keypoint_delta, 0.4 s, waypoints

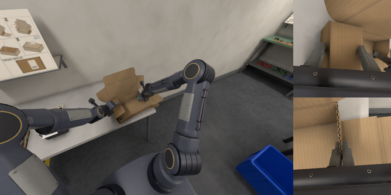R -39 640 563, -26 87 43, 86 0 51, 2. L -235 573 431, 8 67 73, 73 -54 41, 66. Base. Camera 664, 0 74 67, 100 0 0

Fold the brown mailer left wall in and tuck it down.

R499505501499503495507503499 L539523460439456531459462528 B500500500
